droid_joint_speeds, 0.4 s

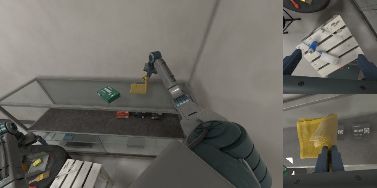R joints 42 46 78 37 -101 38, 662 -624 1190, 38 -11 -92, -71 -67 -21, 6. L joints 44 0 63 0 -107 0, 724 239 991, 0 0 -100, 0 -100 0, 110. Torso joints 894. Camera 120 -60 1617, 58 -52 -62, -67 -75 0

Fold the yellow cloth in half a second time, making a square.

[0.00, 0.00, 0.00, 0.00, 0.00, 0.00, 1.00, 0.00, 0.00, 0.00, 0.00, 0.00, 0.00, 0.00, 0.000]
